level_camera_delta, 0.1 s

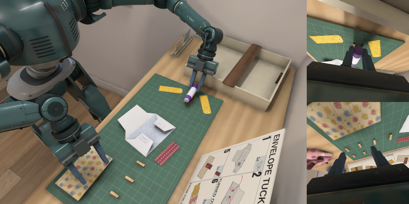R -163 572 270, 37 87 -33, 67 0 74, 68. L 171 616 645, -24 88 -41, 86 0 -51, 23. Base. Camera 665, 0 74 67, 100 0 0

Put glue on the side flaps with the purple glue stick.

R500500500 L500514500500500499477 B500500500
